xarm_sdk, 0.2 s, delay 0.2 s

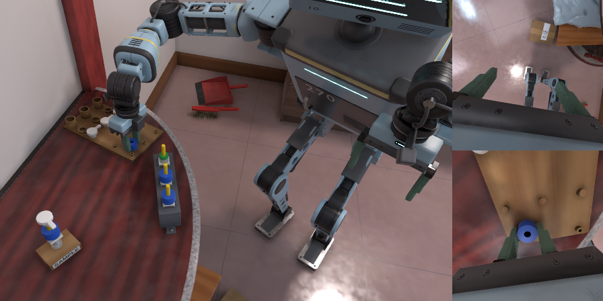R 487 -444 28, 0 0 -100, -98 -20 0, 34. L 380 206 297, 0 0 -100, 0 -100 0, 110. Base. Camera 961 229 805, -59 -40 -70, -63 77 9
right.set_servo_cartesian([486.8, -443.6, 27.6, 179.9, 0.0, -78.2])
right.set_gripper_position(259)
left.set_servo_cartesian([379.9, 205.8, 297.2, 180.0, 0.0, 0.0])
left.set_gripper_position(850)
base.move(0.0, 0.0, 0.0)

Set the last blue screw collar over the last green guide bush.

right.set_servo_cartesian([487.0, -443.0, 40.0, 179.9, 0.0, -77.4])
right.set_gripper_position(218)
base.move(0.0, -0.1, 0.0)
